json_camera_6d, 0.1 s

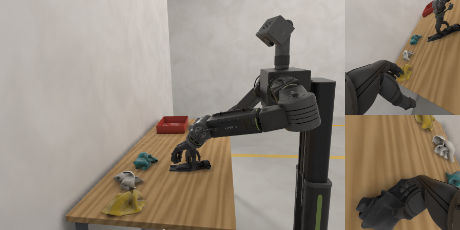R 144 288 1548, 41 82 40, -76 55 -34, 41, tips 12 13 104, 18 66 105, 3 66 105, -11 66 102, -23 68 92. L 53 189 981, 0 96 28, 69 21 -70, 66, tips 12 0 104, 18 -78 105, 4 -79 105, -11 -79 102, -23 -80 90. Base. Camera 676, -6 -97 -22
{"right": {"position": [0.144, 0.288, 1.548], "rotation": [0.503, 0.165, -0.849, -0.760, 0.551, -0.343], "gripper": 0.041, "thumb": [0.012, 0.013, 0.104], "index": [0.018, 0.066, 0.105], "middle": [0.003, 0.066, 0.105], "ring": [-0.011, 0.066, 0.102], "little": [-0.023, 0.068, 0.092]}, "left": {"position": [0.053, 0.189, 0.981], "rotation": [0.728, -0.189, 0.658, 0.685, 0.205, -0.699], "gripper": 0.066, "thumb": [0.012, 0.000, 0.104], "index": [0.018, -0.078, 0.105], "middle": [0.004, -0.079, 0.105], "ring": [-0.011, -0.079, 0.102], "little": [-0.023, -0.080, 0.090]}, "base": [0.000, 0.000, 0.000]}

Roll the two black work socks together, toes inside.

{"right": {"position": [0.140, 0.285, 1.547], "rotation": [0.502, 0.160, -0.850, -0.787, 0.493, -0.372], "gripper": 0.045, "thumb": [0.013, 0.011, 0.104], "index": [0.018, 0.068, 0.105], "middle": [0.003, 0.068, 0.105], "ring": [-0.011, 0.069, 0.102], "little": [-0.023, 0.071, 0.092]}, "left": {"position": [0.053, 0.189, 0.981], "rotation": [0.728, -0.190, 0.659, 0.685, 0.206, -0.699], "gripper": 0.066, "thumb": [0.012, 0.000, 0.104], "index": [0.018, -0.078, 0.105], "middle": [0.004, -0.079, 0.105], "ring": [-0.011, -0.079, 0.102], "little": [-0.023, -0.080, 0.089]}, "base": [0.000, 0.000, 0.000]}
